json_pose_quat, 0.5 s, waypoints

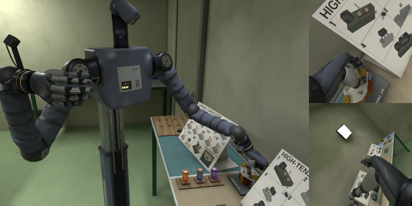R 423 -315 602, 32 95 -4, 95 -32 -1, 96, tips 15 -12 123, 21 106 124, 4 106 125, -13 107 122, -28 104 102. L 594 371 81, 0 -1 -100, -87 -49 1, 23, tips 16 -26 124, 24 -64 125, 6 -63 125, -10 -40 62, -22 -39 56. Base. Camera 939 -495 711, -75 58 -32, 62 79 0
{"right": {"position": [0.423, -0.315, 0.602], "rotation": [0.408, -0.588, -0.416, -0.561], "gripper": 0.096, "thumb": [0.015, -0.012, 0.123], "index": [0.021, 0.106, 0.124], "middle": [0.004, 0.106, 0.125], "ring": [-0.013, 0.107, 0.122], "little": [-0.028, 0.104, 0.102]}, "left": {"position": [0.594, 0.371, 0.081], "rotation": [0.003, 0.864, -0.504, 0.000], "gripper": 0.023, "thumb": [0.016, -0.026, 0.124], "index": [0.024, -0.064, 0.125], "middle": [0.006, -0.063, 0.125], "ring": [-0.010, -0.040, 0.062], "little": [-0.022, -0.039, 0.056]}, "base": [0.000, 0.000, 0.000]}

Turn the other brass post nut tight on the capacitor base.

{"left": {"position": [0.595, 0.371, 0.081], "rotation": [0.001, 0.911, -0.413, 0.002], "gripper": 0.004, "thumb": [0.020, -0.056, 0.114], "index": [0.022, -0.050, 0.121], "middle": [0.005, -0.048, 0.119], "ring": [-0.010, -0.041, 0.060], "little": [-0.021, -0.041, 0.054]}, "base": [0.000, 0.000, 0.001]}
